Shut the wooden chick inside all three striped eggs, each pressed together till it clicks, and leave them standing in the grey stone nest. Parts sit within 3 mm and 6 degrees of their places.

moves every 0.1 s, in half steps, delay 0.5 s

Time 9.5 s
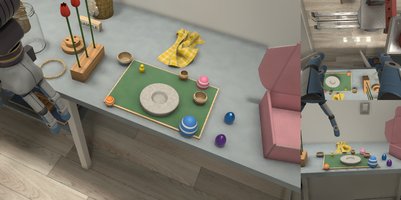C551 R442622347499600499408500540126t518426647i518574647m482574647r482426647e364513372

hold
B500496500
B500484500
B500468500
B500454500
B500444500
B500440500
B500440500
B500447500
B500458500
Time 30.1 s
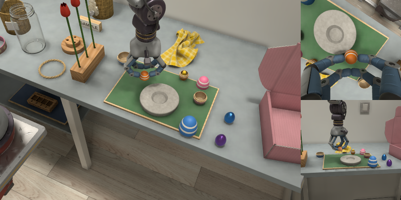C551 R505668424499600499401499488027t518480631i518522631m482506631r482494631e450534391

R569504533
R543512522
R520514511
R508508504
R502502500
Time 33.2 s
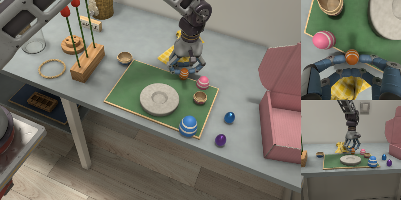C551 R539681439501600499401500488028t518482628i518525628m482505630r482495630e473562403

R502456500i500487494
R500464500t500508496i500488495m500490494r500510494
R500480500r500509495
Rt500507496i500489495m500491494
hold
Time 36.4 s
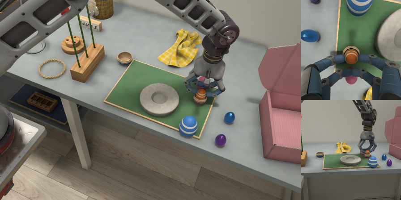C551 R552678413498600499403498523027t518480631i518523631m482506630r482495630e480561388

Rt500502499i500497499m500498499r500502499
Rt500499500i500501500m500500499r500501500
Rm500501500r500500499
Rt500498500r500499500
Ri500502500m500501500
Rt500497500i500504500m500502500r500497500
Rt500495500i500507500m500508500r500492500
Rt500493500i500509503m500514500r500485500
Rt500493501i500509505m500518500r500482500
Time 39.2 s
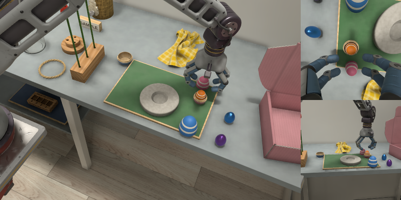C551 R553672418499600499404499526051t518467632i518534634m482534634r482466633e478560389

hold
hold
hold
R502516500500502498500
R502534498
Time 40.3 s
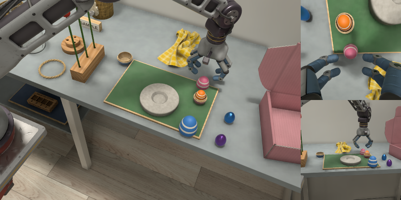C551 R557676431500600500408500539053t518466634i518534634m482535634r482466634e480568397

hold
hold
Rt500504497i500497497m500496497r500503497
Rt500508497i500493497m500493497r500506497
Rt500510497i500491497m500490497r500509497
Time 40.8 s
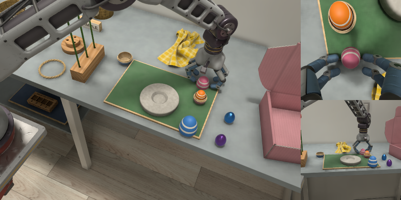C551 R557685431500600500408500539053t518466634i518534634m482535634r482466634e483573398

Rt500509499i500490499m500490499r500510499
Rt500498501i500499500m500494500r500505500
Rt500504499i500498499m500500499r500500499
Rt500507497i500494497m500498498r500502498
Rt500511496i500490496m500494497r500506497
Rt500510496i500487495m500491497r500509497
Rm500493497
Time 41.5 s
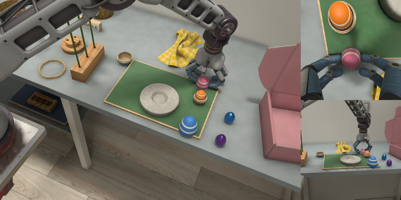C551 R557685431500600500408500539038t518474631i518528631m482525631r482475631e483573398

hold
Rr500501500
hold
Rm500501501
Rt500508496i500488496m500502501r500498500
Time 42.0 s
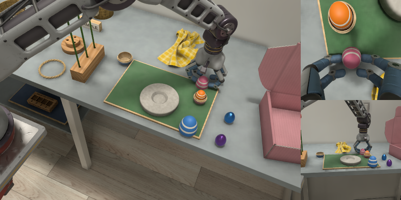C551 R557685431500600500408500539037t518475632i518528631m482518628r482481628e483573398

R500490498t500507496i500491497m500504502r500497501
R500470496t500506497m500504502r500496502
R498442490i500492497r500496501
R497422482500504500500
R495422466500514500500i500491497m500500499r500500499
R492444448500528500500t500508496i500489496m500498499r500503499
R490470436500536500500t500509496i500487495m500496498r500504499
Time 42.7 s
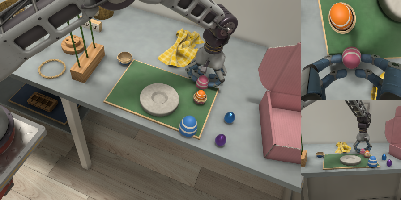C551 R557684431500600500408500539037t518475632i518529631m482517628r482483628e483573398

R489488432500538500500r500504499
R490502444500532502500
R493512462500524502500
R497514480500512500500i500488496m500501500r500499500
Rt500508496i500489496m500501501
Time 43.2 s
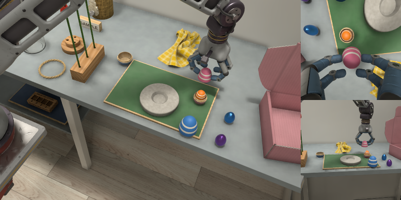C551 R555668422501600500414501551037t518475631i518529631m482518628r482481628e478561392

R500502498i500490497m500502501r500498501
Rt500507496m500502501r500498501
Rt500506497i500491497m500502501r500498501
R500500500500502500500m500502501
R500502500
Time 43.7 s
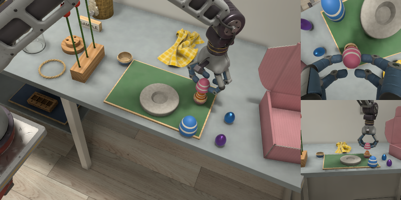C551 R553669412501600500427500568037t518476632i518529631m482516627r482484627e477556386

R500516500500500500500t500507497i500490497m500500499
R500532500i500489496m500499499r500501499
R500542500t500508496i500488496m500498499
R500542500r500502499
R500532500i500487495m500498499
R500522500t500509496
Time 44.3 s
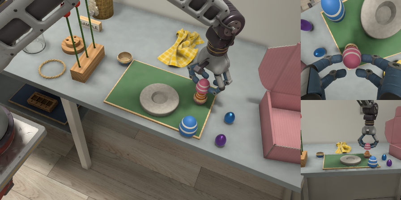C551 R554669412501600500427500569037t518476631i518529631m482518628r482482628e477556386

R500510500i500488496m500499500
hold
hold
Rt500508496i500489496m500501500r500499500
R500502500t500507496i500490497m500502501r500498501
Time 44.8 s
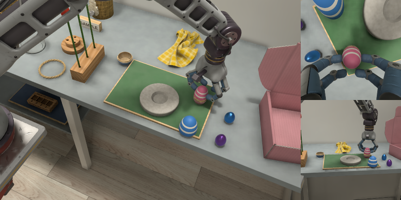C551 R554678412500600500427500568037t518475631i518529631m482517627r482483627e480561387

R500508500
R500514502
R500520502t500507497
R500524502t500508497i500487496m500498499r500502499
R500528502t500510497i500484496m500495498r500505498
R500532502t500513496i500481494m500493496r500508496
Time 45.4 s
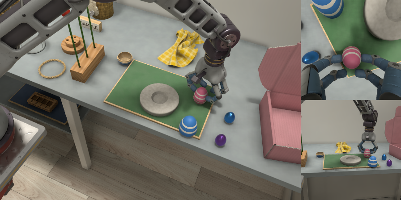C551 R554679412501600500427500568037t518476631i518529631m482516627r482483627e480562387

Ri500480494m500493497r500507497
R500530502m500496498
Rm500499500r500501500
hold
R498528502t500511498i500482497m500503502r500497502
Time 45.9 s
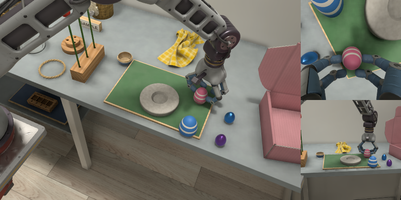C551 R554681412500600500427500568038t518475629i518530629m482516627r482483627e481563387

R498518502t500510498i500484497m500504502r500496502
R498506502t500509499i500485498m500505502r500495502
R498496502t500508499i500487499m500504502r500495502
R498484500t500507499i500488499m500504502r500496502
R498468500t500506498i500490498m500504502r500496502
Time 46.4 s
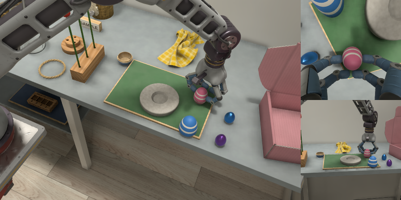C551 R554681411500600499427500568039t518476628i518531628m482510625r482490625e481563388

R500456500t500505497i500492497m500505501r500496501
R500456500t500504498i500494498m500505501r500495501
R500466500m500503501r500497501
R500478500t500507497i500490496m500499499r500501499
Rt500509496i500487495m500495498r500505498
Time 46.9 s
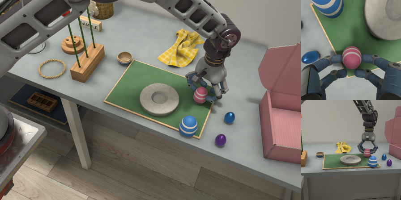C551 R554679412500600500427500568037t518476631i518529631m482516628r482483628e480562387

R500500500m500494498r500506498
hold
hold
hold
R492486506
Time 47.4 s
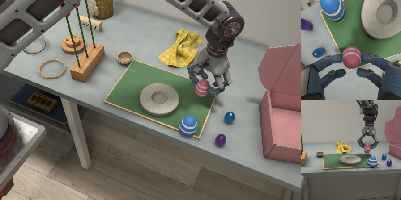C551 R554670412501600500427500568037t519476631i518529631m482520628r482480629e477557386

R477472515t500508496i500488495m500502500r500498500
R453470534t500507496i500489496m500503501r500497501
R432482549t500506497i500491497m500504501r500496501
R418492559
R412498563498500500500
R407500564t500508497i500489496m500499500r500501500
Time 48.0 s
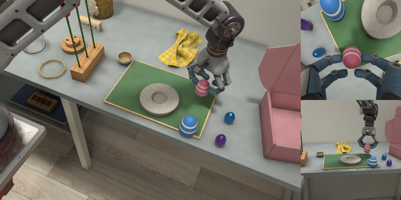C551 R553669412500600500427500568037t519476631i518529631m482515627r482485627e477556386

R407500564500500498500t500509496i500487495m500497499r500503499
R410500563
R409500565500500500500
R409500565
R409500565500500500500t500508496
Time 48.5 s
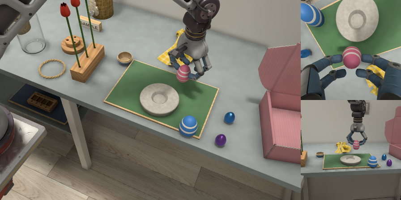C551 R536665424501600500427501568037t519476631i518529631m482519628r482481628e466547392

R409500565i500488495m500501500r500499500
R412500563500500500500i500489496m500501501r500499501
R416500559t500507497
R426504553500500500500m500501501r500499501
R449516536
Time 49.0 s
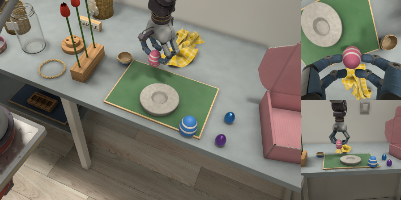C551 R513665441502600499427502568037t519476631i518529631m482516627r482484627e453540400

R475524517i500490496m500501500r500499500
R494520506
Rm500501500r500499500
R500500500
Ri500489496m500499500r500501500
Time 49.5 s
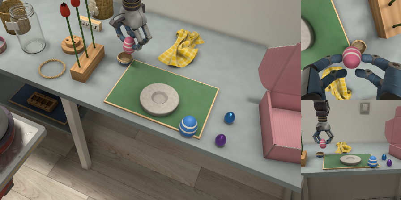C551 R491665457503600499427503569037t519476631i518529631m482517628r482483628e442537408

R500502500t500508496i500488496m500498499r500501499
R502518500500500498500r500502499
R504536500500500496500
R502548500
R500548500
R500538500
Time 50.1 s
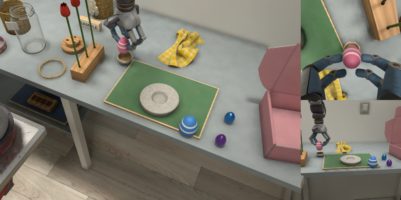C551 R488669459503600499427503569037t519476631i518529631m482518628r482482628e441539410

R500524500m500501501r500499501
R500510500
R500504500
Rt499507497i501489496r500499500
Ri501489496m500501500
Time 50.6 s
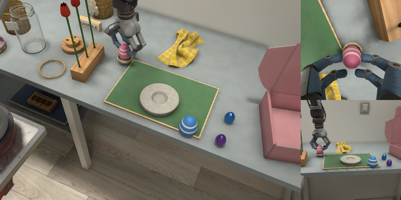C551 R488677459505600499427504569037t519476631i518529631m482516627r482483627e444543414

Ri501490496
Ri501490496
Rt500503498i500495498
Rt501500500i500499500m500499500
Rt500499500i500501500m500501500
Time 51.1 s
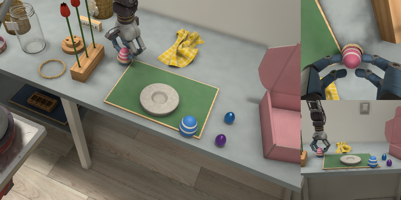C551 R488681459505600499427504569037t519476631i518529631m482517628r482483628e445545415

Rt500499500r500499500
Rt500499500i500501500m500502500r500498500
Rt500499500i500501500m500502500r500498500
Rt500495499i500505503m500505500r500494500
Rt500493500i500508508m500512502r500489502
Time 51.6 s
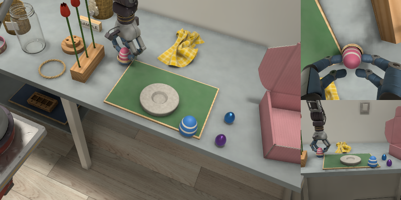C551 R488681459505600499427504569038t518476631i518529631m482518628r482482628e445545415

Rt500493502i500508509m500513505r500488505
Ri500504505r500490505
Ri500499500m500505503
Ri500497497m500502501
Ri500497496
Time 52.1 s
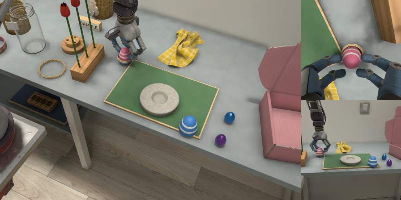C551 R488681459505600499427504569043t518473631i518532632m482520628r482479628e445545415

Ri500498496m500501500
Ri500498496
hold
Ri500499499
R500490500t500496505i500504505m500504505r500496505
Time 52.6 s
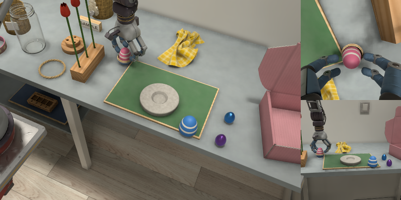C551 R488681459505600499427504569055t518466633i518537638m482533633r482467633e445545415

R500472500t500496506i500505507m500505507r500495507
R504448496
R508424488
R521424469
R538444445
R555472424500500502500
R561486414t500499501
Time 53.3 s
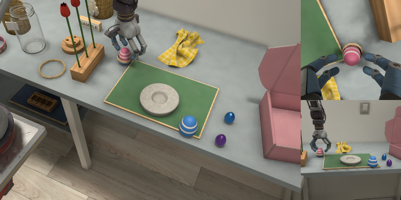C551 R488677459505600499427504569061t518462638i518539639m482538639r482462639e445543414

R564498410500500502500
R564500410
R566500410
R564500410500500502500
R564500410
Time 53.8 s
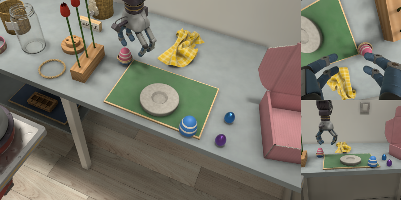C551 R497663446504600499427503569061t518462639i518539640m482539640r482461640e443535403

R566500410
R566500410
R564502410
R564500410498500502500
R566500410
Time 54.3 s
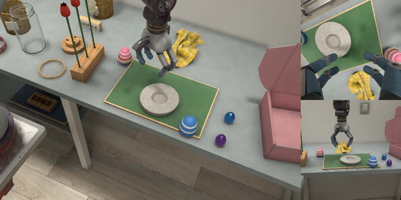C551 R513663423502600500427502569062t518461640i518539640m482539640r482461640e451535391

R563500414
R557500420500500500500
R545504436
R530512457
R515514481
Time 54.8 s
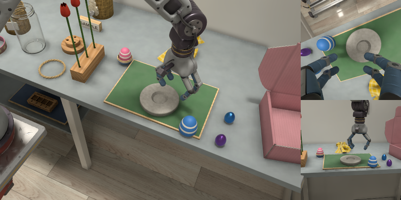C551 R530663400501600500427501568062t518461640i518539640m482539640r482461640e460537380

R506508492
R502502500500500500500
hold
hold
R498514500
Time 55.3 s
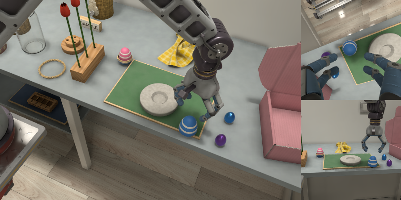C551 R541664384501600500427500568062t518461640i518539640m482539640r482461640e468542371

R498532500
R498548502500500502500
R498556502
R498560500
R498556500
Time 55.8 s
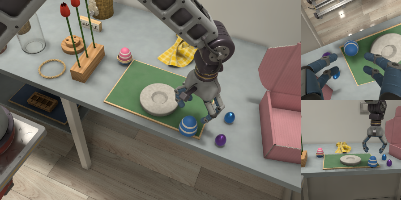C551 R542665383501600500427500568062t518461640i518539640m482539640r482461640e469543371

R500542500
R500530500
R500514500
hold
R500500500
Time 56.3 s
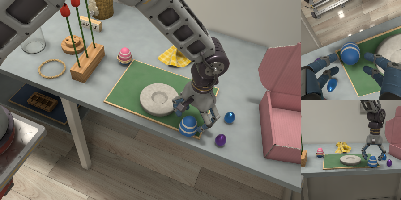C551 R541678383500600500427500568062t518461640i518539640m482539640r482461640e474549372

hold
Rt500502497i500498498m500498498r500501498
Rt500506492i500495493m500495493r500505493
Rt500508491i500492491m500492491r500508491
Rt500509494i500490493m500491493r500509493
Rt500502502i500498501m500499501r500501501
Rt500501505i500495502m500497503r500503503
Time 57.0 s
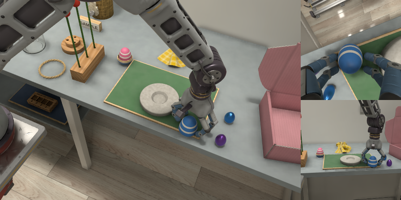C551 R541684384500600500427500568062t518461640i518539640m482539640r482461640e477552373

Rt500504503i500490500m500493501r500507501
Rt500506500i500489498m500491498r500509498
Rt500507496i500489495m500493496r500507496
Rt500510491i500485492m500492493r500508493
Rt500511490
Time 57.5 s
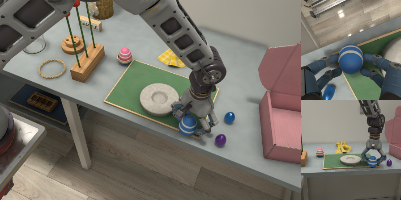C551 R541684384500600500427500568050t518468634i518533634m482531633r482469633e477552373

Ri500486493
Rt501510495m500499499r500500499
R500496500
R498482502
R496462506
